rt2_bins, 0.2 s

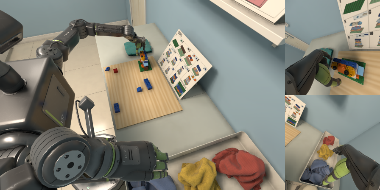R 370 -261 414, 0 0 -100, 100 0 0, 96, tips 15 -12 123, 21 106 124, 4 106 125, -13 107 122, -28 104 102. L 493 567 139, -2 -2 -100, -68 -73 3, 49, tips 16 -3 124, 15 -91 125, 7 -44 74, -10 -40 66, -21 -39 60. Base. Camera 377 -349 820, 7 59 -80, 99 -16 -3

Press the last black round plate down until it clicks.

0 128 128 128 128 128 128 0 128 128 128 128 128 128 128 128 128 128 128 128 128 128 128 128 128 138 128 128 128 122 128 128 128 128 128 128 128 128 128 128 128 128 128 128 128 128 128 128
